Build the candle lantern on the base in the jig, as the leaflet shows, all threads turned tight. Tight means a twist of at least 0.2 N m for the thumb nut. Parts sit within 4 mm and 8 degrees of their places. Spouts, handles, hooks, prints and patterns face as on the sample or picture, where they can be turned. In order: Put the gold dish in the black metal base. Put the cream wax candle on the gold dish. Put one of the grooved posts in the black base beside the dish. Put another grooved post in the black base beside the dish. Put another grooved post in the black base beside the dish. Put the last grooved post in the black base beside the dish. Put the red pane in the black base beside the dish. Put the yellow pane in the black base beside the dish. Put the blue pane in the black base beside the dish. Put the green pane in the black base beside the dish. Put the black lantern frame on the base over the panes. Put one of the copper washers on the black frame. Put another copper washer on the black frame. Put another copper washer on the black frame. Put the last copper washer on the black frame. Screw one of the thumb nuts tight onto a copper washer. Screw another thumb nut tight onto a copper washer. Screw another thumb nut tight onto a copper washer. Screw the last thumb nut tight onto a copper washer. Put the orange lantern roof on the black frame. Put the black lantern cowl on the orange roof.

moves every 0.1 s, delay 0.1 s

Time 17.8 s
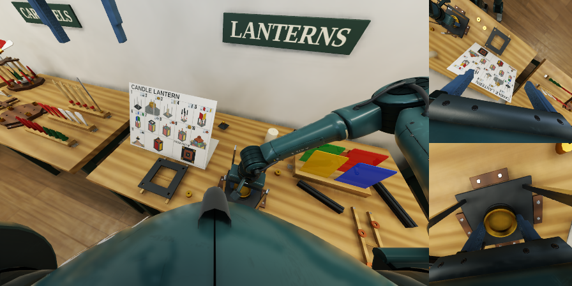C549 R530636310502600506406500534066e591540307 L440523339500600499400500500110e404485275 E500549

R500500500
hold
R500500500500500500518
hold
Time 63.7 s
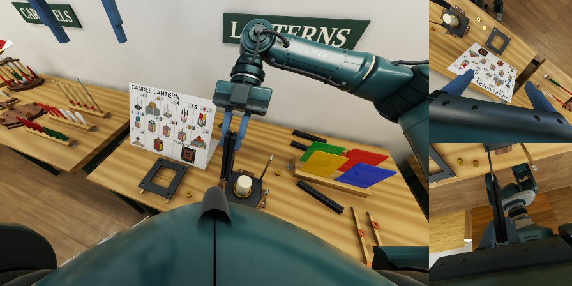C549 R511562302476572435594500466022e591534307 L440523339500600499400500500110e404485275 E500549

R501504500
R500505500
R500500500
hold
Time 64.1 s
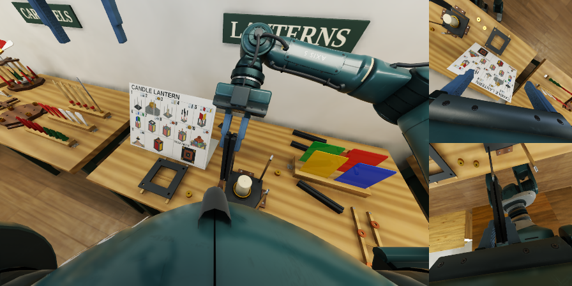C548 R510564302476572435594501466022e591535308 L440523339500600499400500500110e404485275 E500549

hold
hold
hold
hold
R500491500502500499500
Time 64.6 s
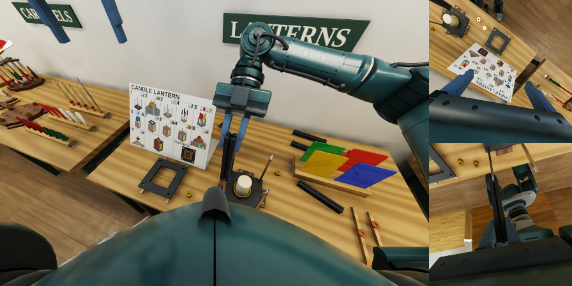C549 R510564302476573435594501466022e591535307 L440523339500600499400500500110e404485275 E500549

R500484500505501498500
R499487500
hold
hold
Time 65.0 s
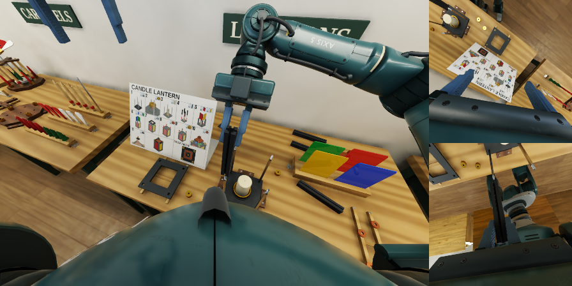C548 R510559302477576439594501465022e591531307 L440523339500600499400500500110e404485275 E500549

hold
hold
R500502500
R500505500
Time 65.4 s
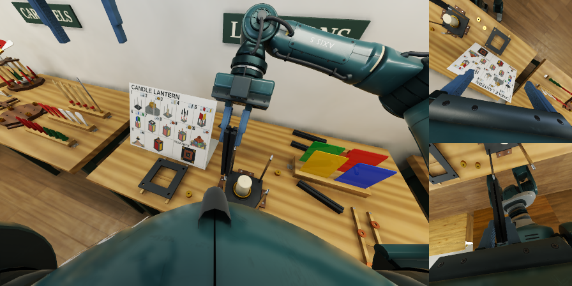C549 R510559302477576439594501465022e591531307 L440523339500600499400500500110e404485275 E500549

R500506500
R500505500
R500505500
R500505500500500499500
